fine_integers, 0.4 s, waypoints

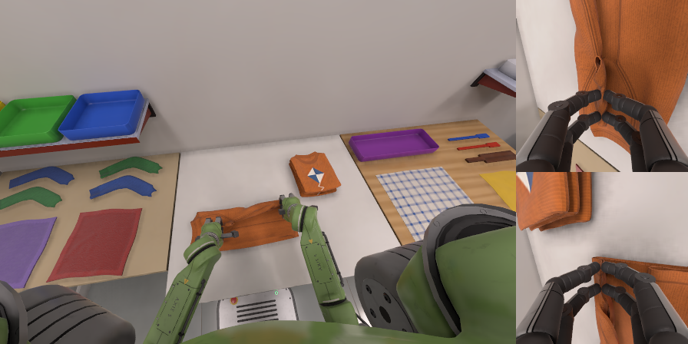R 432 -176 856, 58 0 -82, -82 0 -58, 0, tips 18 -9 145, 18 7 144, -18 7 144, -18 -9 145. L 372 117 866, 58 0 -82, -82 0 -58, 0, tips 18 8 145, 18 -8 145, -18 -8 145, -18 8 144. Base. Head -8 55. Camera 102 -10 1600, 57 -8 -82, -14 -99 0
43185,-17614,85609,-18684,18723,-5941,0,1828,-937,14510,1842,658,14409,-1842,676,14402,-1842,-903,14523,37169,11689,86591,-18668,18722,-5948,0,1830,804,14459,1842,-779,14482,-1842,-790,14486,-1842,777,14445,0,0,0,-1410,9603

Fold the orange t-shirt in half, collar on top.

43090,-17665,85042,-18674,18723,-5917,0,1821,1414,13165,1842,-2514,12333,-1842,-2529,12239,-1842,2555,12255,37334,11673,86000,-18665,18719,-5954,46,1822,-1378,13186,1842,2574,12245,-1842,2622,12187,-1842,-2583,12265,3,3,1,-1407,9601
